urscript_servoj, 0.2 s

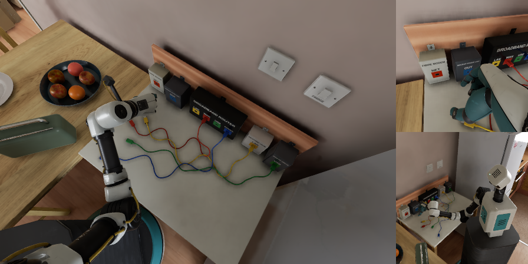R joints 15 13 101 -21 -79 95, 535 -396 113, 57 6 -82, 10 -99 -1, 32, tips 15 14 125, 15 80 126, 6 43 74, -10 41 66, -22 39 59. Torso joints 353. Base. Camera 66 -440 787, 38 -17 -91, -27 -96 7
servoj([0.2687, 0.2348, 1.7548, -0.3724, -1.3814, 1.6501])
rq_move(170)
set_thumb([0.015, 0.014, 0.125])
set_index([0.015, 0.080, 0.126])
set_middle([0.006, 0.043, 0.074])
set_ring([-0.010, 0.041, 0.066])
set_little([-0.022, 0.039, 0.059])
set_torso([0.353])
set_base([0.000, 0.000, 0.0000])

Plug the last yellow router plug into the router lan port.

servoj([0.2340, 0.2269, 1.7642, -0.3845, -1.3606, 1.6653])
set_middle([0.006, 0.043, 0.073])
set_little([-0.021, 0.039, 0.059])
